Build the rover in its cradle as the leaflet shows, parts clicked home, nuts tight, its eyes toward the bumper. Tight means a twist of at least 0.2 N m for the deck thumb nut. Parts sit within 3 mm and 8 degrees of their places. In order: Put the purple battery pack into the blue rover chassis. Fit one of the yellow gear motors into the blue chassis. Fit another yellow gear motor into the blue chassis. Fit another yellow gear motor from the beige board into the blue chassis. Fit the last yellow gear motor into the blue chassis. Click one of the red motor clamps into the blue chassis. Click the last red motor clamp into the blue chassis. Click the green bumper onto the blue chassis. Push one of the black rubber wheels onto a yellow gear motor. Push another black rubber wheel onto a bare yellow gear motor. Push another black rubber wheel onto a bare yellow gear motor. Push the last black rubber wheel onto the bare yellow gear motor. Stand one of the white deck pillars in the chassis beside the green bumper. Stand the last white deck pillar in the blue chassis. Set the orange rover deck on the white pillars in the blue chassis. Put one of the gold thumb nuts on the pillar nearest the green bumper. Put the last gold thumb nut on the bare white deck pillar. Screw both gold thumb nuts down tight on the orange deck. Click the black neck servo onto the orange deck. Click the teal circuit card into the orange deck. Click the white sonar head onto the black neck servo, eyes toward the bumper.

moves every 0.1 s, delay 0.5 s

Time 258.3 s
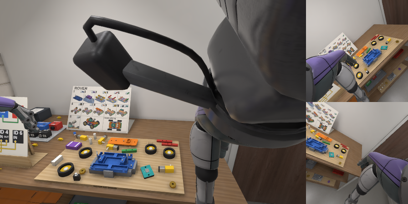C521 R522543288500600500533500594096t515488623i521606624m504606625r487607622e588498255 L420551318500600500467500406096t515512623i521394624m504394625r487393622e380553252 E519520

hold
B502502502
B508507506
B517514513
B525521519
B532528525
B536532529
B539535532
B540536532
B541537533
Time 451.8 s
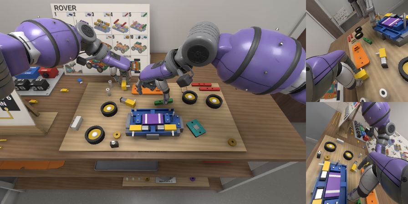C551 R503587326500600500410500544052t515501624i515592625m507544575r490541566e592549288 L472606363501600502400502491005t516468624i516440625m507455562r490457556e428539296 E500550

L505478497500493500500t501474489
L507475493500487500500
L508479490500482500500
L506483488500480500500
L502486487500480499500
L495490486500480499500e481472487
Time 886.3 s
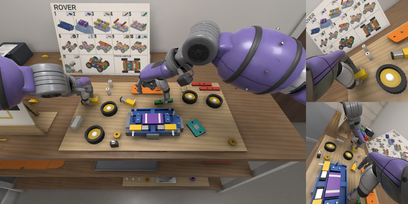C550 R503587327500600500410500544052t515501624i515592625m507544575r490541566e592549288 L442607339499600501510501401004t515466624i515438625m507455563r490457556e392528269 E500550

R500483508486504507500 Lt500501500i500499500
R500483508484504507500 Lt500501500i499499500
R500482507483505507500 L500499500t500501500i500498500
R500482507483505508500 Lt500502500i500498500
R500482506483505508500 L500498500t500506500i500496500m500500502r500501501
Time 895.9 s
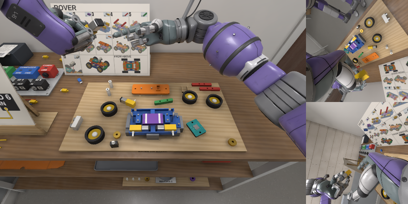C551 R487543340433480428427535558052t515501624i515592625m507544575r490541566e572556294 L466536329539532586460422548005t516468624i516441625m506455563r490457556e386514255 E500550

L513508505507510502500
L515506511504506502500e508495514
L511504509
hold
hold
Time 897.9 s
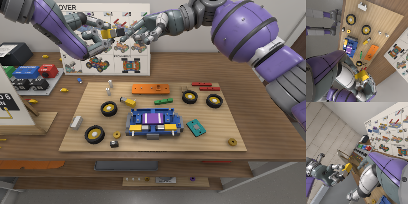C550 R493546336443523421425524562052t515501624i515592625m507544575r490541566e575548296 L477539332564522574484410541005t515468624i516441625m506455563r490457556e389514261 E500550

R504517495517495492500 L500520508487486496500
R503517495517495492500 L501521507487486497500
R503516495517495493500 L500521508487486497500e508499510
R503516494518495493500 L500521508487486496500e508497509
R503517494517495492500 L500521508487486496500e507501509
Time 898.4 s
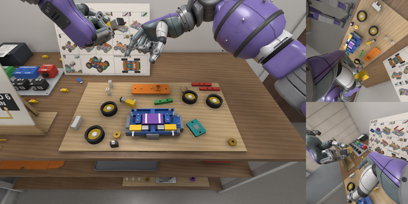C551 R495555334453551428423516561052t515501624i515592625m507544575r490541566e578546295 L476539339549534580468421553005t515468624i516441625m506455563r490457556e393512266 E500550

R503517494517495492500 L501521507487486497500e509502511
R503517494517494492500 L500522508487485497500
R504516494517495492500 L500521508487486496500
R504516493517495493500 L500521508487486496500
R504517493517495493500e512497494 L500521509488486496500
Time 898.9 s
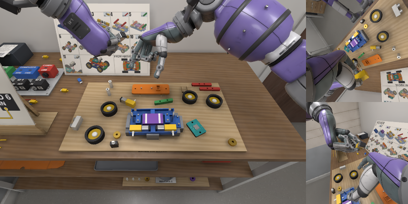C551 R497565332468577444419508558052t515501624i515592625m507544575r490541566e582546294 L475551343531551580449438559005t515468624i516441625m506455563r490457556e396512271 E500550

R505518492517495492500e510497495 L500521509488486496500
R505516493517495492500 L500521509487486497500
R504517492516495493500 L500521509487486497500
R504518494512496495500 L500521509487486496500
R502518496508498496500 L499522509487486496500e510507509
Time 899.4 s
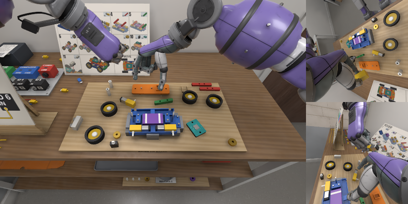C551 R500575329486595472414502551052t515501624i515592625m507544575r490541566e589545291 L474564347513570571428458555005t515468624i516441625m506455563r490457556e402515278 E500550

R501513498504499498500 L499522509487486496500
L499521509488486497500
L499521509488486497500
L499521510488486496500
L499521511487486496500
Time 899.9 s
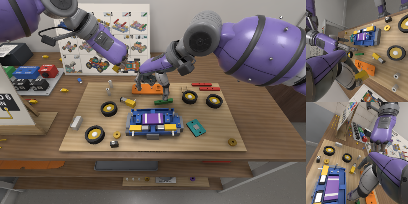C550 R503585327499600497410500544052t515501624i515592625m507544575r490541566e592547288 L474576352503584554413475543005t515468624i516441625m506455563r490457556e407519284 E500550

L499521512487486496500
L499521512488486496500
L498521512488486497500e518514510
L498521512488486497500e521514511
L498521512488487497500e523516510
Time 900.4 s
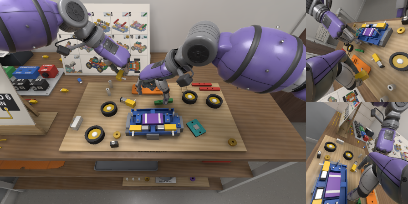C550 R503587326500600500410500544052t515501624i515592625m507544575r490541566e593547288 L473588356498594533403489524005t515468624i516441625m506455563r490457556e414525289 E500550

L498522510491489497500
L499520507494493498500
L500512503497497499500
hold
hold
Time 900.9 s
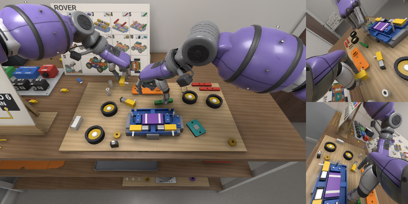C551 R503587326500600500410500544052t515501624i515592625m507544575r490541566e593547288 L472598361498599512400498502005t515468624i516441625m506455563r490457556e422532294 E500550

hold
L501489499501496500500
L504479496500492500500
L507475493500487500500
L508480490500483500500t504473489e477473490
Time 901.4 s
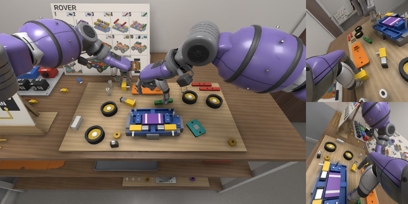C551 R503587326500600500410500544052t515501624i515592625m507544575r490541566e593547288 L472606363501600501400501491005t515468624i516441625m506455563r490457556e429539296 E500550

L506483488500480500500
L501486487500480499500
L495490487500480499500
L489492486500480499500
L485495485500480500500
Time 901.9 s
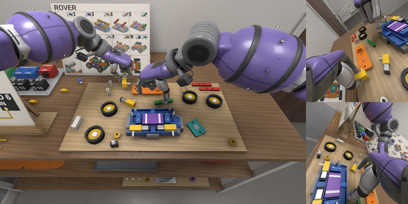C550 R503587326500600500410500544052t515501624i515592625m507544575r490541566e593547288 L474598361500600502403500478005t515468624i516441625m506455563r490457556e420530293 E500550

L482497485500480500500e484478483
L480498485500480500500e484483483
L480499485499480499500e485488484
L481499487500480500500e485491484
L481503487500480500500e483503485
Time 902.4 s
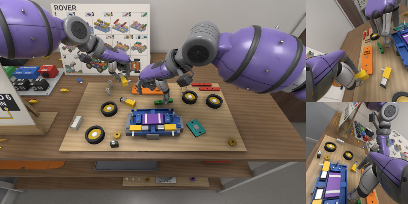C551 R503587326500600500410500544052t515501624i515592625m507544575r490541566e593547288 L473593355500600502415501447005t515468624i516441625m506455563r490457556e412519287 E500550

L481505490500480500500e480515485
L480508492500479500500e479524485
L479510494500479500500e482527487
L479511494500480500500e486523489
L479512494500480500500e491515492
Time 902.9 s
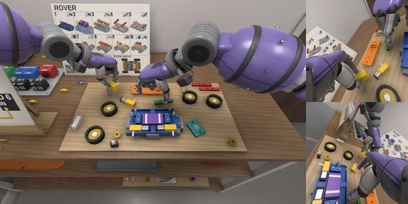C550 R503587326500600500410500544052t515501624i515592625m507544575r490541566e593547288 L462592347500600502441502419005t515468624i516441625m506455563r490457556e402511276 E500550

L480513495500480500500e494509495
L480513495500480500500
L481513495500481500500
L485515496500485500500
L490517497500490500500
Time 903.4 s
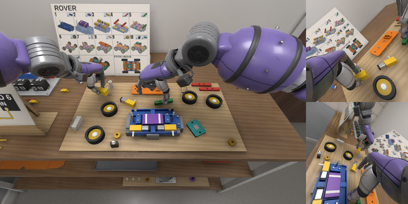C550 R503587326500600500410500544052t515501624i515592625m507544575r490541566e593548288 L451597343499600502475502403005t515468624i516441625m506455563r490457556e393522270 E500550

L495512498
L499504500500499501500
L500500500
hold
hold
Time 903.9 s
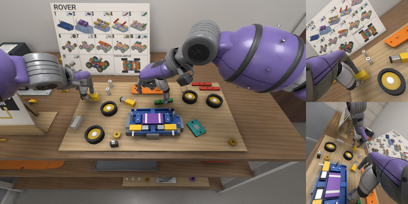C550 R503587326500600500410500544052t515501624i515592625m507544575r490541566e593547288 L442603340499600501506501400005t515468624i516441625m506455563r490457556e392526268 E500550

L500501500
L500503500
L500504500
L501503500499501500500
hold
hold
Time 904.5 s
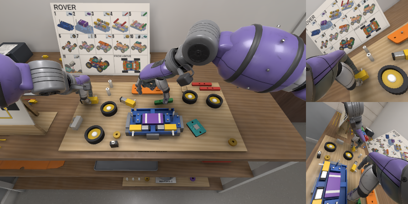C551 R503587326500600500410500544052t515501624i515592625m507544575r490541566e593547288 L442605340499600501508502400005t515468624i516441625m506455563r490457556e392527268 E500550

hold
R500494502495502502500 L500500500t502486496i502514495
R500488505489503505500 Lt501500500i500501500
R500484507486504506500 Lt500501500i500499500
R501483508484505507500 Lt500501500i500498500
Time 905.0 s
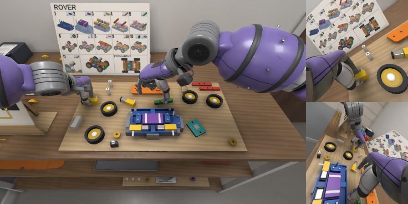C551 R503587326500600500410500544052t515501624i515592625m507544575r490541566e593547288 L442607340498600501508501400005t515468624i516441625m506455563r490457556e392527269 E500550

R500482508483505508500 L500499500t500501500i500498500
R500482507483505508500e494495504 Lt500502500i500498500
R500481507483505508500 L500498500t500506500i500493500m500501504r500502504
R500482506483505507500 L500497500t500505500i500494500r500501505
R500483506483505507500 L500494499t500502500m500501508r500501505
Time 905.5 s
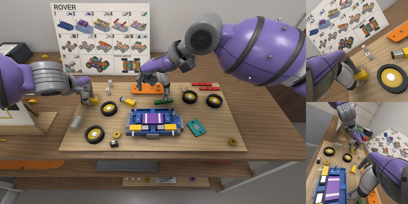C551 R502582328493599484412501548052t515501624i515592625m507544575r490541566e591546289 L442607340498600501508501400009t515471624i516439626m506455563r490457556e392527269 E500550

R501483506484505507500 L500491499500501499500i499499500r500501505
R501482506484505508500 L500490499m500500503r500501505
R501483505483505508500 L500490500500501499500t500501500i500499499m500500502r500501504
R500483505483505508500 L500491500t500501500m500500502
R500484505483505507500 L500492500499501500500i500499500
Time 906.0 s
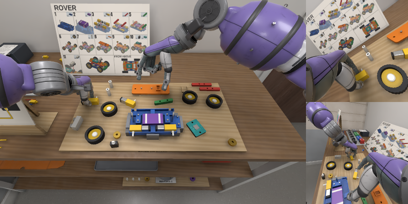C550 R502572330477587456416506555052t515501624i515592625m507544575r490541566e587545291 L442606340498600501508501400017t515476624i516432626m506456566r490458560e392527269 E500550

R501484505483504507500 L500495499m500500502
R501484505483505508500 Lm500500502
R500484505483505508500
R500484504483505507500
R500483504484505507500e498500501
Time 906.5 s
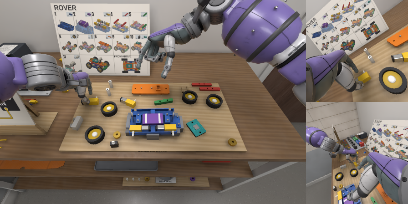C551 R501562332461566436420511560052t515501624i515592625m507544575r490541566e584546293 L442601339500600501506501400017t515476624i516431625m506457572r490460566e391525267 E500550

R500484504484505508500e500500500
R500484504483505508500e499502500
R500484504483505507500
R500484503483505507500
R500485503483505508500
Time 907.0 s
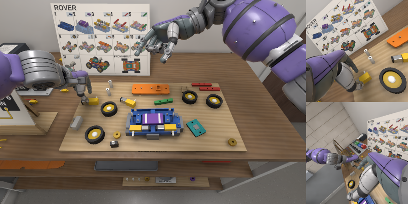C551 R501552334448538424424520562052t515501624i515592625m507544575r490541566e581547294 L442600339500600500506500400017t515476624i515430626m506457574r490460566e391525267 E500550

R499488505483505508500
R499492506484504508500
R498499507486504507500e494516498
R498504507489503505500e493516498
R499504505493502503500
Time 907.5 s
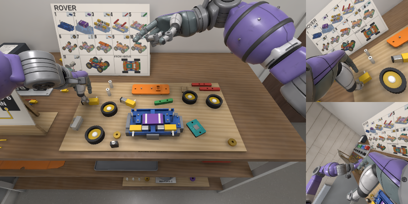C551 R501543336438507422426529561052t515501624i515592625m507544575r490541566e581550293 L442600339500600500506500400017t515476624i515430626m506457574r490460566e391525267 E500550

hold
R500500500
hold
L500501500
L500508501500498500500
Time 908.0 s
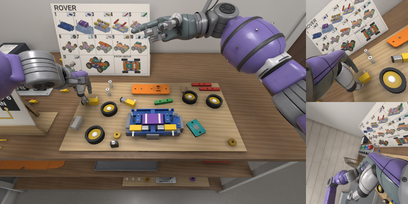C550 R500540339434482427427535558052t515501624i515592625m507544575r490541566e579555292 L442600339500600500506500400017t515476624i515430626m506457574r490460566e391525267 E500550

L500514501500497500500t500498500i500503500e503504505
L500517501t500496500i500506500e503505505
L500515501501499500500e503504505
L500510500t500496500i500506500e501502502
Lt500497500i501506500e500501500
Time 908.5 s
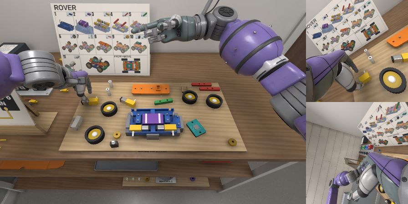C550 R500540340433480428427535558052t515501624i515592625m507544575r490541566e579556292 L442601339500600500507500400017t515476624i515430626m506457574r490460566e391525267 E500550

Lt500497500i501506500
Lt500497500i501506500
Lt500496499i500506498
Lt501485496i502516494m500500498r500500498
R497500500 L500499499t502475491i504524489m500500497r500500497
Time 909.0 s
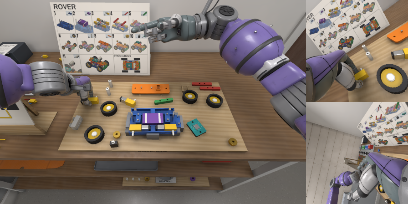C551 R500539340433480428427535558052t515501624i515592625m507544575r490541566e579556292 L442607339500600501509501400010t515471624i515437626m506457574r490460566e392527269 E500550

R485501502 L501490499499503501500t503472489i505526488
R473503504 L503480499499507503500t503471489i505527488m500500497r500500497
R470506501 L505479499499512505500t503472489i504527487m500500497r500500497
R475507497 L507483498499516507500m500500497
R485505497 L509485497499518508500m500500497r500499497
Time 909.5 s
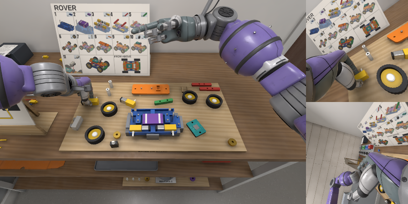C551 R500540340433480428427535558052t515501624i515592625m507544575r490541566e579556292 L442607339500600501509501400006t515470624i516441625m507457573r490460565e392527269 E500550

L509486497499518509500
L509486497499518509500t504473489m500500497r500499497
L509485497499518508500e502494501
L509485497500518508500m500500497r500499498
L508485497500518508500
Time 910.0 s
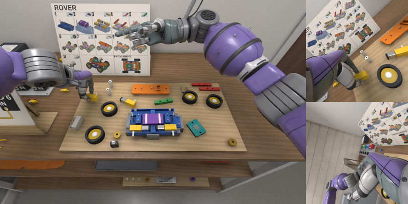C551 R487543340434480428426535558052t515501624i515592625m507544575r490541566e571557294 L444598338490599500486499401005t515469624i517441626m507457568r490459560e392522268 E500550

L508485497501518509500
L507486497503517509500m500499498r500499499
L506486496504517508500
L506485496505517508500
L506485496506517508500
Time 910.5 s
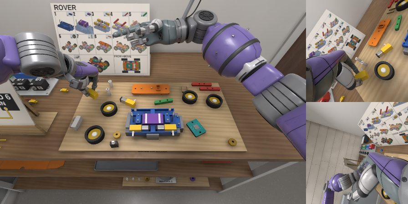C551 R487542340433480428427535558052t515501624i515592625m507544575r490541566e571557294 L448590337475597505456494411005t515469624i517441626m507456564r490458556e393518268 E500550

L506485496506517508500e496499494
L505486496506517508500t505473489m500499500e496501494
L505486497506517509500
L505486497506517509500
L505486496506517508500
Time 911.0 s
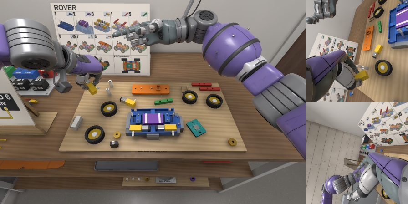C550 R487542340433480428427535558052t515501624i515592625m507544575r490541566e571557294 L451582336465591523431491428005t515469624i517441626m507455562r490457556e392515267 E500550

L505486496506517508500
L505485496506517508500e494502492
L504485496506517508500e496503493
L504486496506517508500
L504485497506517508500
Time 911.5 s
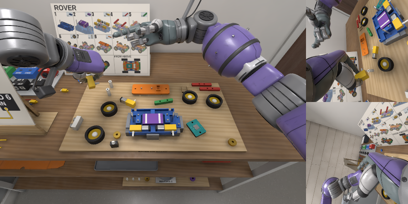C551 R487543340433480428427535558052t515501624i515592625m507544575r490541566e571557294 L454575335461582541416486448006t516469624i517441626m507455562r490457556e391514264 E500550

L504486497505516508500
L503491498503510505500
L501497499501504502500
hold
hold
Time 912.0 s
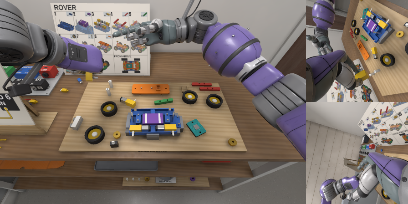C551 R487542340433480428427535558052t515501624i515592625m507544575r490541566e571557294 L456566333467570563406477477006t516469624i517441626m507455562r490457556e388514259 E500550

L502495499503506503500
L503489498505513507500e496506496
L504485497506517508500e495507494
L503486497506518508500
L503486497506517508500
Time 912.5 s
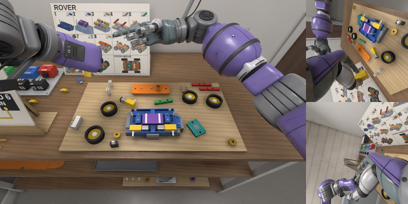C551 R487542340433480428427535558052t515501624i515592625m507544575r490541566e571557294 L457564333470567568405472485006t516469624i517441626m507455562r490457556e388513258 E500550

L504485497506517509500
L504485497506517509500t505473489
L503485498506517508500e498504497
L503486498506517508500
L503487498506517508500
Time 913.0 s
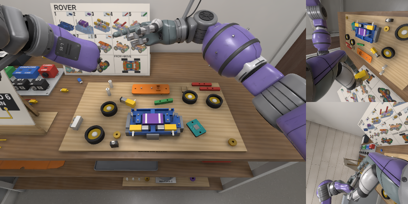C551 R487542340433480428427535558052t515501624i515592625m507544575r490541566e571557294 L459557332483556581409460508006t516469624i517441626m507455562r490457556e386515255 E500550

L504485498507518509500
L503485498506517508500
L503485498506517508500
L503486499506517509500
L503485499506517509500
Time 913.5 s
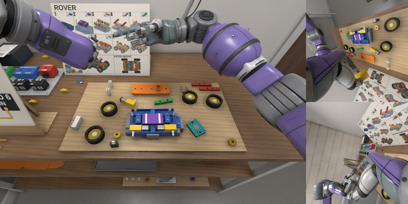C551 R487542340433480428427535558052t515501624i515592625m507544575r490541566e571557294 L462549331502545589422445529006t517469624i517441626m507455562r490457556e385515254 E500550

L503485499506517508500
L504486498507517508500
L504489498507517508500
L505493498508517507500
L507497498509517507500
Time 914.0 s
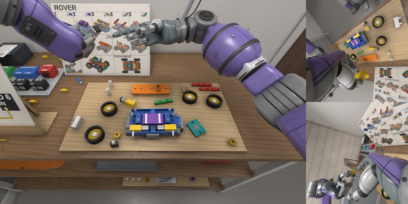C550 R487542340433480428427535558052t515501624i515592625m507544575r490541566e571557294 L464542330521537590441432542006t517469624i517441626m507455562r490457556e385514253 E500550

L508502497510517506500
L509506497510516504500
L510509497510516504500
L511509498510515504500
L514508505507511502500
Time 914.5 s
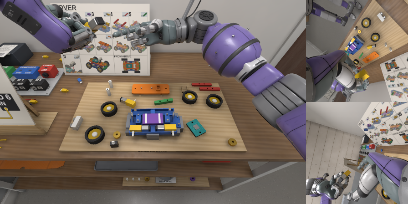C551 R487542340433480428427535558052t515501624i515592625m507544575r490541566e571557294 L467536329544530585465419547006t517469624i517441626m507455562r490457556e386514254 E500550

L515507511503506501500
L510504510
hold
L500500500
L500500499
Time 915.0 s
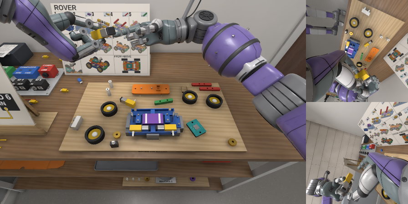C550 R487542340433480428427535558052t515501624i515592625m507544575r490541566e571557294 L474539328565520573485409539006t517469624i517441626m507455562r490457556e386517256 E500550

R501499500501500499500
R504496497506498497500 Lt502473489
R507493494511497495500
R508494493515496494500
R508499494516495493500
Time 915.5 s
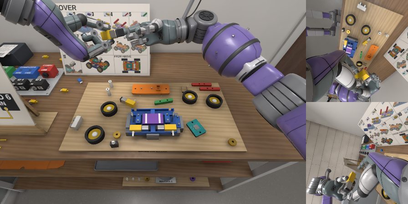C550 R487542340433480428427535558052t515501624i515592625m507544575r490541566e571557294 L477540331567520572486409538006t517469624i517441626m507455562r490457556e388516259 E500550

R507506495517495492500
R505511496517495492500e504488502 L500499501
R504514495518495492500e504490502 L499495506496496499500
R504515496517495492500e504492501 L499491511492491498500
R504516496517495492500 L499492515489488497500
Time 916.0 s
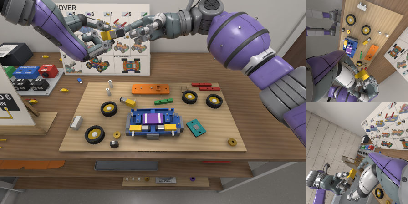C550 R491541337437500423426530560052t515501624i515592625m507544575r490541566e573552295 L477540331567520572486409538006t517469624i517441626m507455562r490457556e387517259 E500550

R504516496517495492500 L499495515488486496500
R503515495517495492500 L499502513488486496500
R503516495518494492500 L500509511487486496500
R503516495518494492500 L500516509487486496500e507497509
R504516496517495492500 L500520508487486496500e507496508
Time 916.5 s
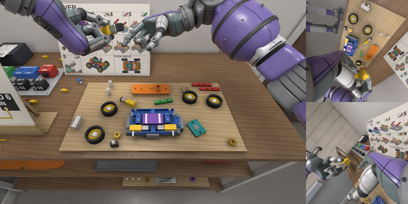C550 R493550335446533423424521562052t515501624i515592625m507544575r490541566e576548296 L476538335559526576479413545006t517469624i517441626m507455562r490457556e390514262 E500550

R504516495517496493500 L500521508487486496500e507499509
R503516494517495493500 L500522508487486496500
R503516495517495492500 L501521507488486496500
R503516495517495492500 L500521507487486496500
R503517494517495492500 L500521508487486496500
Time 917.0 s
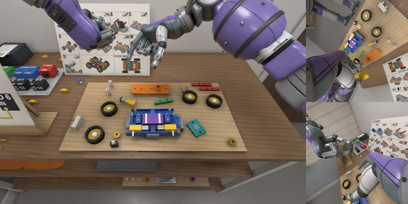C551 R496559333460563433421513560052t515501624i515592625m507544575r490541566e579546295 L475544341542540581460427556006t517469624i517441626m507455562r490457556e394512268 E500550

R503518493517495492500 L500522508487486496500
R503517493517495493500 L500521508487486496500
R504517493517495493500e511497495 L500521508487487496500e509501510
R504517493517495492500 L500521509487486496500
R505517493517495492500 L500521509488486496500
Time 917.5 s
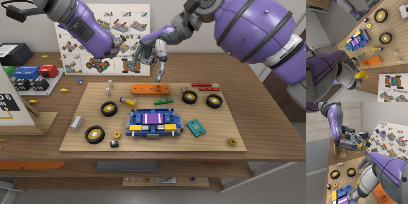C550 R498569331475585454417506556052t515501624i515592625m507544575r490541566e584546293 L475556345525557578441445559006t517469624i517441626m507455562r490457556e398514273 E500550

R505517493517495492500 L500522509488486497500
R505517492516495493500 L499521509487486496500
R504518494512496495500 L500521509487487496500
R503518496508498496500 L499521509488487496500
R501512498504499498500 L500522509488486496500
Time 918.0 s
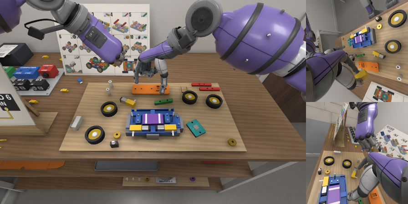C550 R501579328491598481413501549052t515501624i515592625m507544575r490541566e589546290 L474568349511573567423463552006t517469624i517441626m507455562r490457556e402516278 E500550

L499521509487486496500e512508511
L499521510487486497500e513507510
L499521510488486497500e513509510
L499521511488486496500
L499522511488486496500
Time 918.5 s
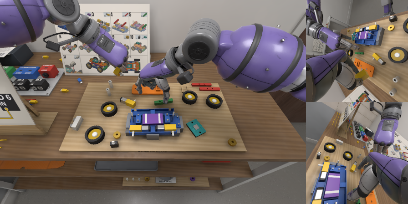C551 R503587326500600500410500544052t515501624i515592625m507544575r490541566e592549288 L474580353502587550409480538006t517469624i517441626m507455562r490457556e407521284 E500550

L499521512487486496500
L498520512487487496500
L498521513488487496500
L498521513489487496500
L499521510491489497500t501473489
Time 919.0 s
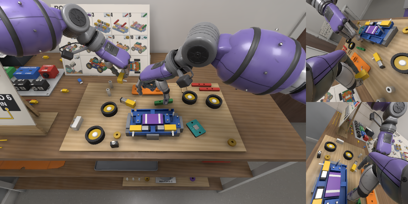C550 R503588326500600500410500544052t515501624i515592625m507544575r490541566e592549288 L473592358498596528402493516006t517469624i517441626m507455562r490457556e415527290 E500550

L499520506494493498500
L499513503
L500505501499499500500
L500500500
hold
